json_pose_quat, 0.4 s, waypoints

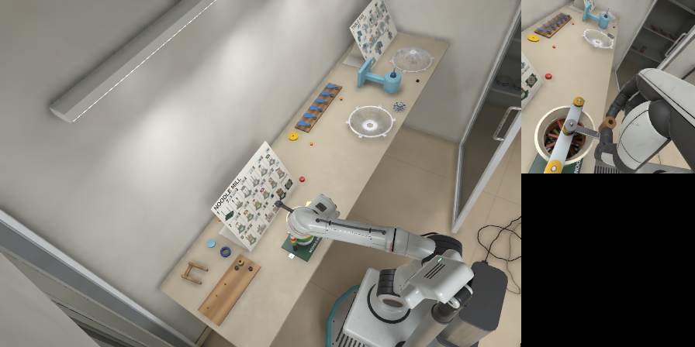R 423 -85 245, 20 -6 -98, -24 -97 2, 6, tips 25 46 154, 26 83 156, 9 64 89, -15 60 80, -31 60 72. Base. Camera 74 533 1527, 41 -44 -80, -85 -50 -16
{"arm": {"position": [0.423, -0.085, 0.245], "rotation": [0.020, 0.987, -0.117, 0.104], "gripper": 0.006, "thumb": [0.025, 0.046, 0.154], "index": [0.026, 0.083, 0.156], "middle": [0.009, 0.064, 0.089], "ring": [-0.015, 0.060, 0.080], "little": [-0.031, 0.060, 0.072]}, "base": [0.000, 0.000, 0.000]}

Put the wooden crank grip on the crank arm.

{"arm": {"position": [0.425, -0.084, 0.225], "gripper": 0.000, "thumb": [0.025, 0.051, 0.152], "index": [0.027, 0.077, 0.154], "ring": [-0.015, 0.061, 0.080]}, "base": [0.001, 0.000, 0.000]}
